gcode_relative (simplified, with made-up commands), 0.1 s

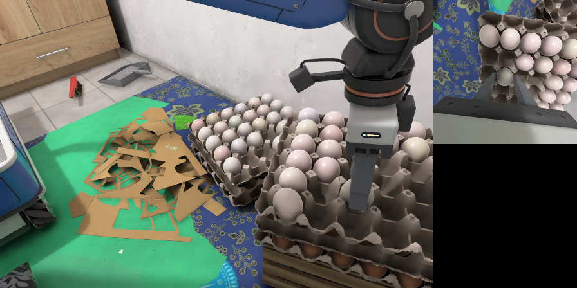R 1039 679 331, 11 6 -99, -44 90 0, 53. Camera 1129 343 678, -62 46 -64, 65 75 -9

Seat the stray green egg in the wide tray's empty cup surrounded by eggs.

G91 G1 X0.0 Y0.0 Z0.0 A0.0 B0.0 C0.0 S49.5
